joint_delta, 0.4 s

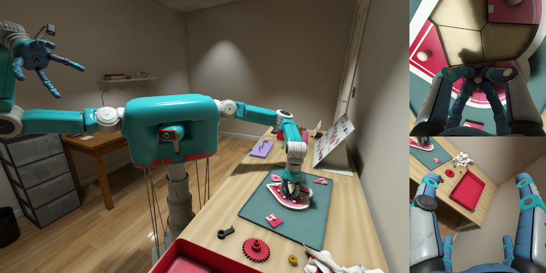R joints 47 90 29 110 -54 93 -71, 299 -334 580, 58 63 -53, 68 -72 -12, 126, tips 0 -73 123, 72 0 123, 0 72 123, -72 0 123. L joints 15 77 -28 111 -107 82 113, 354 452 34, 0 0 -100, 15 99 0, 19, tips 0 16 123, 16 0 123, 0 -16 123, -16 0 123. Torso joints 454. Base. Camera 926 -108 570, -90 27 -33, 30 95 -4

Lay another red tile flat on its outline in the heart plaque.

R500500500500500500499500 L536500503516518537513504t500502500i503500500m500498500r498500500 B500500500
